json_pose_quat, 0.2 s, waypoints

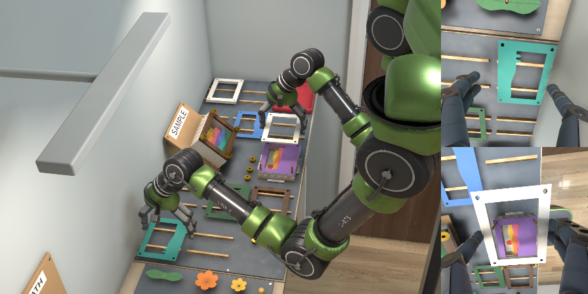R 376 -366 102, 0 0 -100, -100 -1 0, 104, tips 0 -60 146, 12 61 147, -12 61 147. L 613 45 53, 0 0 -100, 100 1 0, 113, tips 0 65 146, 12 -65 147, -12 -64 147. Base. Camera 158 946 1128, 24 -74 -63, -97 -24 -8
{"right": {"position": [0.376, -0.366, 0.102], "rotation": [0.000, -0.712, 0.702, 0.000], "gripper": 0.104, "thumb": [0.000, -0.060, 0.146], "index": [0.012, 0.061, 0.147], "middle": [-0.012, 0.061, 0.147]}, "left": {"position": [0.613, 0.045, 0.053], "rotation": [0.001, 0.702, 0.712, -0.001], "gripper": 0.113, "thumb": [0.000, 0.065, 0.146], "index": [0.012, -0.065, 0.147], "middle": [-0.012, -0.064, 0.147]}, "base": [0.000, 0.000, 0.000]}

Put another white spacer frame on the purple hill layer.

{"right": {"position": [0.376, -0.318, 0.091], "rotation": [0.002, -0.708, 0.706, 0.000], "gripper": 0.090, "thumb": [0.000, -0.055, 0.147], "index": [0.012, 0.057, 0.148], "middle": [-0.012, 0.057, 0.148]}, "left": {"rotation": [0.002, 0.704, 0.710, 0.003], "gripper": 0.112, "index": [0.012, -0.064, 0.147]}}
